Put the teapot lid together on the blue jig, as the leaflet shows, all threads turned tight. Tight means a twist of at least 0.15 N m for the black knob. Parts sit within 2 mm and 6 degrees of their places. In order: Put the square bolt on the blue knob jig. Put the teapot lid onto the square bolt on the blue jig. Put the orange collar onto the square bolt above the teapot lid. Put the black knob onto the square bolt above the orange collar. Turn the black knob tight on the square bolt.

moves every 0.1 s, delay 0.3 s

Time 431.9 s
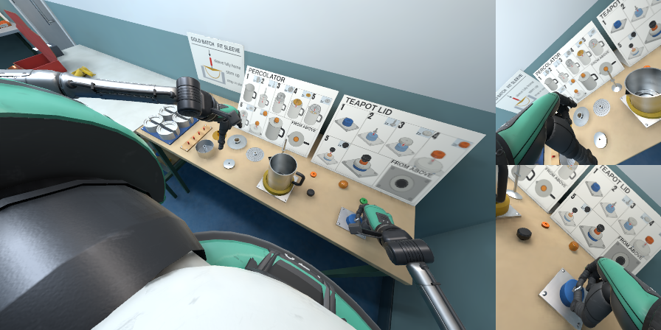C555 R597650295503599511535488593000t517536606i519553608m507544568r490542560l479540554e585589183 L484600351500600500449500414071t515512623i515397625m506456574r490460566l479461560e394527305 E531554

Rt500497500m500499503r500498503
Rt500501500i499505500m500499505r500498503l500500503
Rt500501500m500500504r500499503
Rt500501500m500500503l500500502
Rr500500502
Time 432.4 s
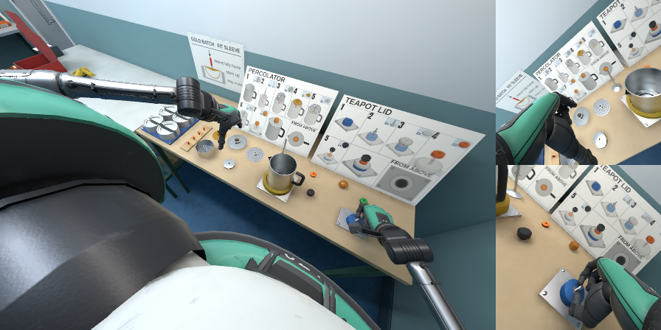C555 R597650295503599511535489593008t517530606i518561608m507544569r490541562l478540556e586589184 L484600351500600500449500414071t515512623i515397625m506456574r490460566l479461560e394527305 E531554

Rr500500502
hold
Rl501499501
Rm500500501
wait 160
R500495500 L497508504t500490502i500506501
R500488500 L493518508t500485502i500511501
R501479500499502500500 L490528512t500486499i500510500
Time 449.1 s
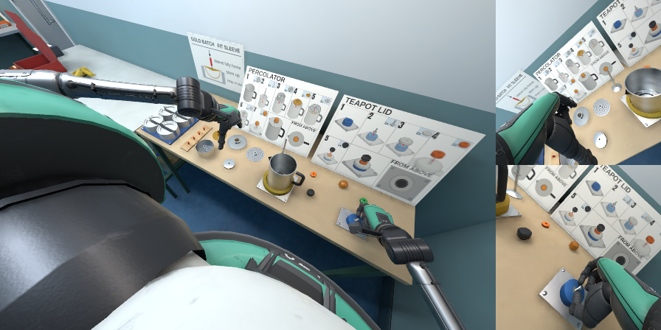C555 R597650295503599511535489593007t517531606i518563608m507543574r490540566l479539559e586589184 L484600351500600500449500414071t515512623i515397625m506456574r490460566l479461560e394527305 E531554

R503471499498503501500 L489535514t500490495i500506498
R507462498498503501500 L489540513t500493491i500507490
R513457496498503501500 L491542512t500496494i500505493
R520456494498504501500 L493542510t500498496i500502494
R525458493497504501500 L493543508500499500500t500494498i500504501m500500499r500500499l500500499
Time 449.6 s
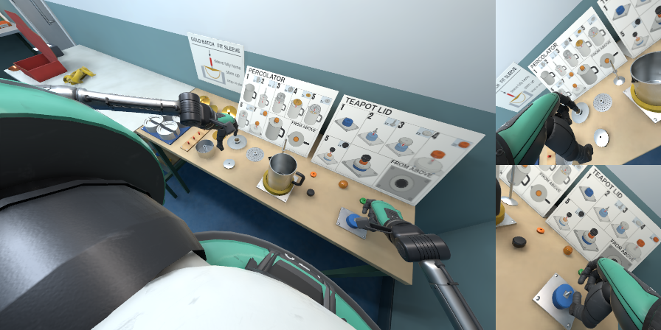C555 R598637295503600509539491592007t517531606i518563608m507543574r490540566l479539559e589586183 L479616357500600500449500414043t515493620i515413623m506456574r490460566l479461560e394534306 E531554

R529460492497503501500 L495543506t500500499i499500498m501500500r499500500
R532462491498503501500 L497542504t499501499r500500501
R534465490498503501500 L498533502t500503500i500498498r500500501l501500500
R535470489497503501500 L499523501
R533481490497503501500 L500514500
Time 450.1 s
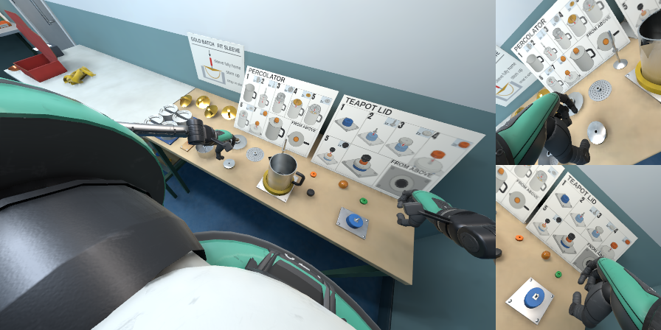C555 R610617291502600505544495589007t517531606i518563608m507543574r490540566l479539559e597579182 L476638361500600499449499414038t515489616i515417618m506456574r490460566l478461559e397548305 E531554

R529492492498503501500 L500508500
R518501495499503501500
R508506498499502500500 L500501500
R502505499
hold
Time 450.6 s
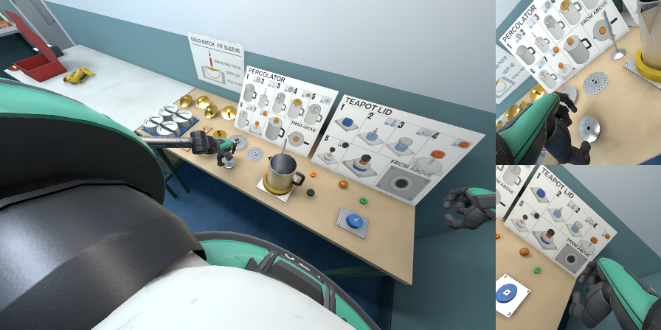C555 R627606286500600501549499587007t517531606i518563608m507543574r490540566l479539559e604571181 L476647361500600500449500414040t515491616i515416617m507456574r490460566l479461559e399557304 E531554

R500500500
hold
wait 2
L500510499
L500520499
L500521499
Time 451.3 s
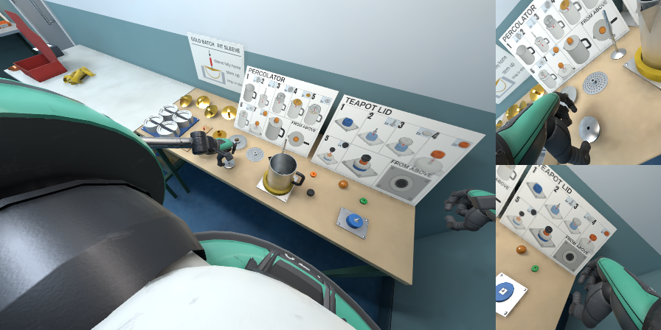C555 R628608286500600500550500586007t517531606i518563608m507543574r490540566l479539559e604571181 L476648361500600500449500414040t515491616i515416617m507456574r490460566l479461559e399557304 E531554

L501516499
L501511499
L500507499t500497496i500503496
L500504499t500495493i500505493
L500504500t501495493i501504493
